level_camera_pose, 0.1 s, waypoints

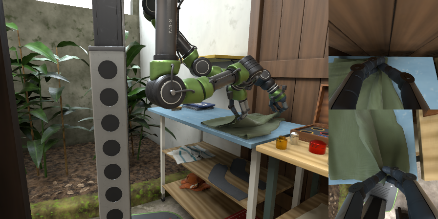R 330 185 861, 24 94 25, 49 11 -87, 0, tips 0 -4 145, 12 6 148, -12 12 144. L 666 210 1111, 48 81 34, 45 11 -89, 0, tips 0 -3 143, 12 -4 146, -12 -18 145. Base. Camera 1073, 0 18 98, 100 0 0
R582546465524594525549511413000t500500500i500500500m500500500 L667552528548581534545511411000t500500500i500500500m500500500 B500500500

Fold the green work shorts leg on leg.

R590556453515595529549518414000t500523485i500477488m500487494 L668557526543582538544518412000t500493496i500509495m500503499
